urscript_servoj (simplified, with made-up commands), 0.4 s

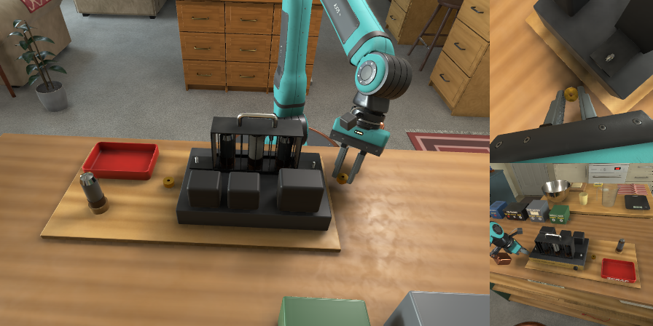R joints -24 -12 121 -20 57 -126, 556 155 36, 37 -14 -92, -36 -93 0, 24. Base. Camera 1117 36 547, -72 -14 -68, -21 98 2
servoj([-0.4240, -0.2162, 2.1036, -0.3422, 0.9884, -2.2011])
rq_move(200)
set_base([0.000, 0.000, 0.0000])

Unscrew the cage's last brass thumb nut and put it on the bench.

servoj([-0.4252, -0.2086, 2.1282, -0.3471, 0.9585, -2.1883])
rq_move(175)
